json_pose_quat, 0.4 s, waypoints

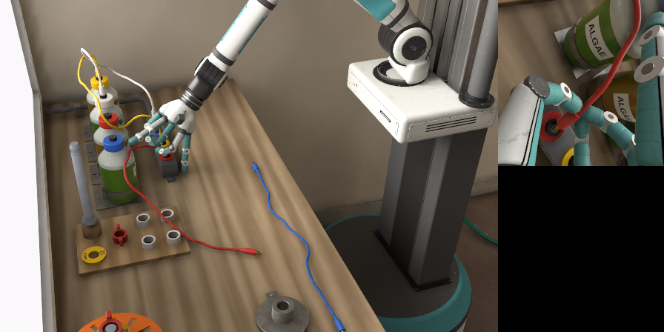R 752 -11 80, 69 18 -71, 25 -97 0, 6, tips 0 -12 132, 99 -32 141, 5 6 132, -6 10 132, -96 -31 143. Base. Camera 910 1335 998, -24 -77 -59, -95 30 0
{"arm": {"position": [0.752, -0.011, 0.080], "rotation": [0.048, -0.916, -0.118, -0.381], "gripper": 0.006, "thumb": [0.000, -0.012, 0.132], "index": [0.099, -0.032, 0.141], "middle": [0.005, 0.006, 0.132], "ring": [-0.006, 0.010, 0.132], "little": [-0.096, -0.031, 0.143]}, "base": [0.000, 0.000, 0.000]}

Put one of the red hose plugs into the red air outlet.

{"arm": {"position": [0.742, -0.017, 0.082], "rotation": [0.048, -0.912, -0.118, -0.391], "gripper": 0.000, "thumb": [0.000, -0.002, 0.124], "index": [0.100, -0.032, 0.140], "middle": [0.000, 0.000, 0.124], "ring": [-0.001, 0.001, 0.125], "little": [-0.099, -0.033, 0.141]}}
